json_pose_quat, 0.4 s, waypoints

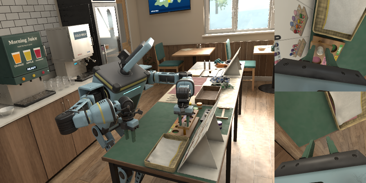R 400 -286 134, -1 -1 -100, 100 1 -1, 41. L 536 55 98, -1 0 -100, -97 -25 1, 34. Base. Camera 1185 -989 769, -66 67 -33, 74 66 -12
{"right": {"position": [0.400, -0.286, 0.134], "rotation": [0.000, -0.704, -0.710, 0.005], "gripper": 0.041}, "left": {"position": [0.536, 0.055, 0.098], "rotation": [0.002, 0.791, -0.612, -0.003], "gripper": 0.034}, "base": [0.000, 0.000, 0.000]}

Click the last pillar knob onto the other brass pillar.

{"left": {"position": [0.537, 0.062, 0.135]}}
